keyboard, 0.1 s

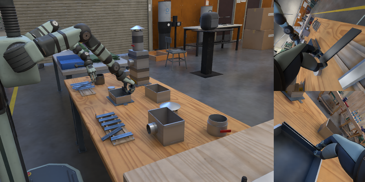R -70 467 1255, -7 100 4, 95 5 32, 1, tips 12 31 105, 20 44 106, 5 46 105, -9 36 46. L -336 439 1448, 16 99 -5, -45 12 88, 20, tips 13 -21 104, 20 -54 106, 5 -54 105, -9 -36 47. Base. Camera 521, -1 34 94, 100 4 0

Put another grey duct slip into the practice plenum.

R> x1 middle 0 2 0 L> d3 r6 s2 k2 q2 l3 x15
